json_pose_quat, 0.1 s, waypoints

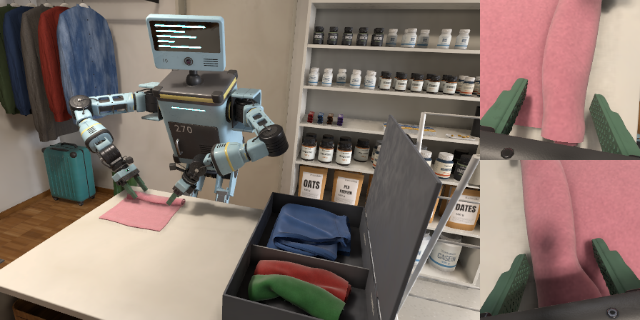R 398 -121 839, -1 64 -76, 100 1 0, 67. L 393 46 840, 1 -58 -81, -100 -3 1, 67. Base. Camera 1450 672 1467, -89 -28 -35, -32 95 4
{"right": {"position": [0.398, -0.121, 0.839], "rotation": [0.245, -0.660, -0.668, -0.240], "gripper": 0.067}, "left": {"position": [0.393, 0.046, 0.840], "rotation": [0.217, 0.683, -0.663, 0.216], "gripper": 0.067}, "base": [0.000, 0.000, 0.000]}

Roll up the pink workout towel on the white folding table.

{"right": {"position": [0.404, -0.121, 0.866], "rotation": [0.242, -0.657, -0.672, -0.242], "gripper": 0.062}, "left": {"position": [0.398, 0.047, 0.868], "rotation": [0.211, 0.683, -0.664, 0.219], "gripper": 0.062}, "base": [0.000, 0.000, 0.001]}
